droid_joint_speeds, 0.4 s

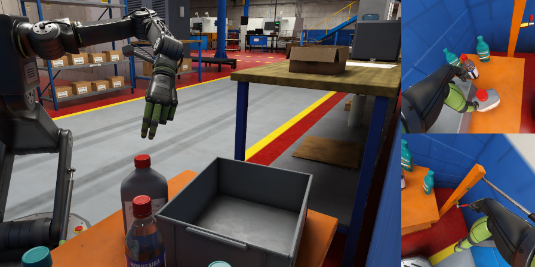R joints 109 6 -81 102 -106 100 -87, 419 75 1014, 0 0 -100, 100 0 0, 96, tips 15 -12 123, 21 106 124, 4 106 125, -13 107 122, -28 104 102. L joints 48 105 -62 96 123 -43 -16, 380 523 861, -1 -25 -97, -100 2 1, 64, tips 15 -8 124, 24 -86 125, 6 -86 125, -10 -40 66, -21 -39 60. Torso joints 307. Camera 1094 527 1094, -93 17 -33, 18 98 0

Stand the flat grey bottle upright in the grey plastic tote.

[0.00, 0.00, 0.00, 0.00, 0.00, 0.00, 0.00, 0.00, 0.000, 0.000, 0.000, 0.000, 0.000, 0.000, 0.000, 0.000, 0.000, 0.000, 0.000, 0.000, 0.000, 0.000, 0.000, 0.01, -0.03, -0.11, -0.05, 0.09, 0.07, -0.13, 0.33, 0.000, 0.000, 0.000, 0.000, 0.000, 0.000, 0.000, 0.000, 0.000, 0.000, 0.000, 0.000, 0.000, 0.000, 0.000, 0.000]
